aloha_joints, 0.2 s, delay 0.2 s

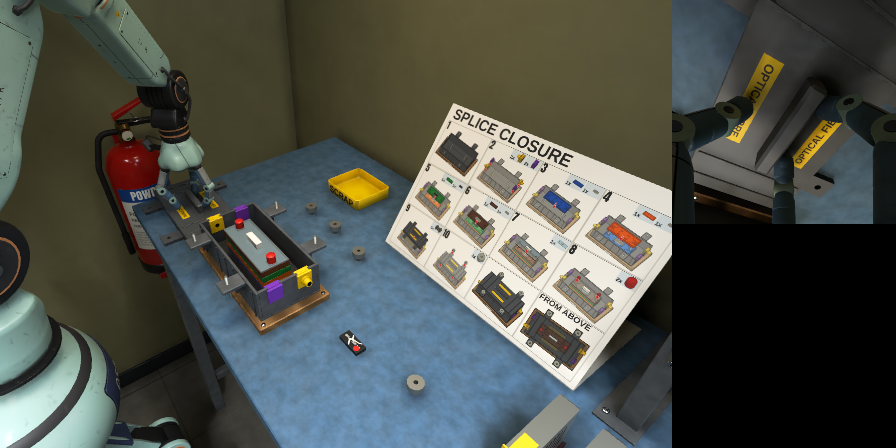R joints -38 23 114 -9 37 46, 332 276 39, 0 0 -100, 100 -1 0, 56, tips 0 -35 148, 31 18 147, -31 18 147. Torso joints 259. Base. Camera 121 -600 581, 46 66 -60, 81 -59 -2
[-0.664, 0.408, 1.984, -0.153, 0.639, 0.797, 0.39, 0.000, -0.035, 0.148, 0.031, 0.018, 0.147, -0.031, 0.018, 0.147, 0.259, 0.000, 0.000, 0.000]

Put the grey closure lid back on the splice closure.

[-0.664, 0.407, 1.984, -0.153, 0.638, 0.797, 0.17, 0.000, -0.011, 0.144, 0.020, 0.012, 0.145, -0.020, 0.012, 0.146, 0.259, 0.000, 0.000, 0.000]
